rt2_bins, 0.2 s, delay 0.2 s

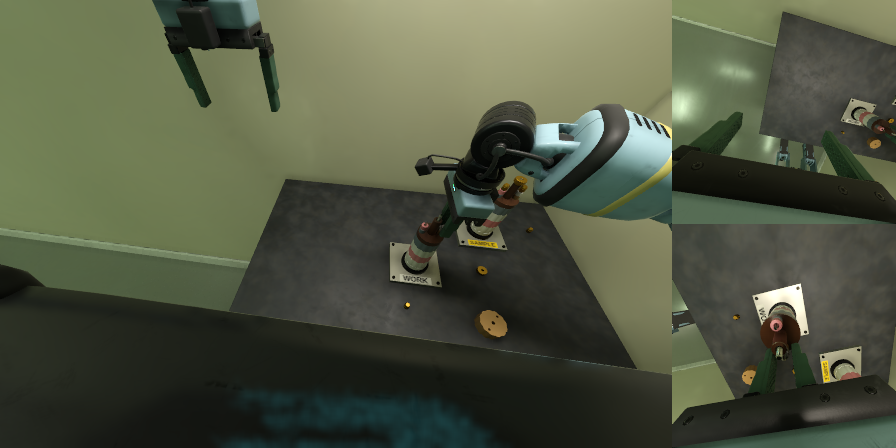R 444 -182 179, 0 0 -100, 100 -1 0, 22. L 484 217 395, 0 0 -100, 0 -100 0, 110. Base. Camera 125 10 556, 61 8 -79, 13 -99 0

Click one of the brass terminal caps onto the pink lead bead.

0 128 128 147 128 128 128 205 128 128 128 128 128 128 0 128 128 128
